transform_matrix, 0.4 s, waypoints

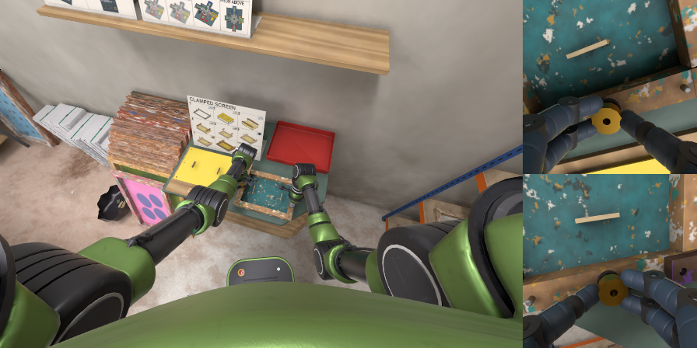R 444 -198 53, 18 -7 -98, 90 -39 20, 15, tips 0 -16 144, 12 18 146, -12 15 145. L 542 58 53, 6 -5 -100, -69 72 -7, 14, tips 0 16 144, 12 -15 146, -12 -16 145. Base. Head -5 62. Camera 99 -7 986, 47 -4 -88, -8 -100 0
right matrix: 0.397 0.899 0.184 0.444 0.918 -0.391 -0.070 -0.198 0.009 0.197 -0.980 0.053; gripper: 0.015; thumb: 0.000 -0.016 0.144; index: 0.012 0.018 0.146; middle: -0.012 0.015 0.145
left matrix: -0.722 -0.690 0.056 0.542 -0.692 0.720 -0.050 0.058 -0.006 -0.074 -0.997 0.053; gripper: 0.014; thumb: 0.000 0.016 0.144; index: 0.012 -0.015 0.146; middle: -0.012 -0.016 0.145
base: 0.000 0.000 0.000
head: -0.081 1.079

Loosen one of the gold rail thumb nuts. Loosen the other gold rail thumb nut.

right matrix: -0.541 0.825 0.163 0.445 0.841 0.531 0.105 -0.199 0.000 0.194 -0.981 0.053; gripper: 0.000; thumb: 0.000 0.002 0.137; index: 0.012 0.001 0.140; middle: -0.012 0.003 0.141
left matrix: 0.175 -0.982 0.071 0.541 -0.985 -0.174 0.010 0.056 0.003 -0.072 -0.997 0.054; gripper: 0.000; thumb: 0.000 -0.001 0.137; index: 0.012 -0.001 0.141; middle: -0.012 -0.002 0.140
base: 0.000 0.000 0.001
